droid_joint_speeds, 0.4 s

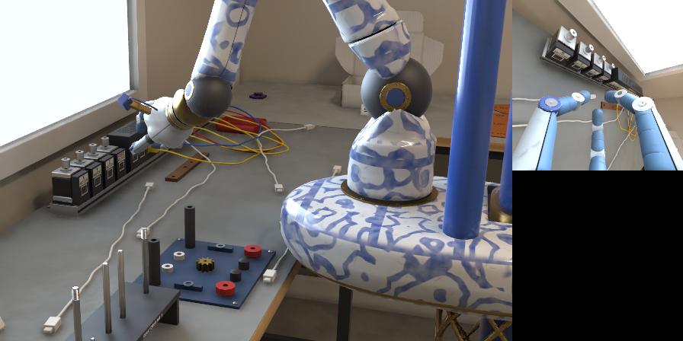R joints -4 26 13 139 63 -57 40, 521 -48 149, 69 -53 -49, -33 -83 44, 26, tips 0 -21 147, 17 10 146, -19 11 147. Torso joints 584. Base. Camera -47 1205 527, 26 -92 -31, -96 -28 2

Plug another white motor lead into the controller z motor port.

[0.05, 0.28, -0.11, -0.46, 0.58, -0.07, -0.20, 0.82, 0.000, 0.000, 0.000, 0.000, 0.000, 0.000, 0.000, 0.000, 0.000, 0.000, 0.000, 0.000, 0.000]
